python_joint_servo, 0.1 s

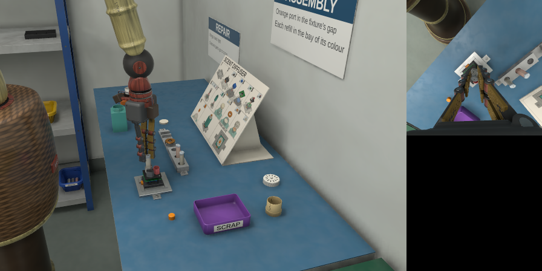R joints -8 17 45 105 1 12 38, 448 62 106, 0 0 -100, 51 86 1, 18. Torso joints 366. Base. Camera 505 -951 670, 10 89 -45, 99 -11 1
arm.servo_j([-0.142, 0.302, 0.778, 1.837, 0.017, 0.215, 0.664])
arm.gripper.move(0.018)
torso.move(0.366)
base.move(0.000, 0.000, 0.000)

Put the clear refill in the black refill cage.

arm.servo_j([-0.143, 0.301, 0.777, 1.838, 0.012, 0.217, 0.670])
arm.gripper.move(0.033)
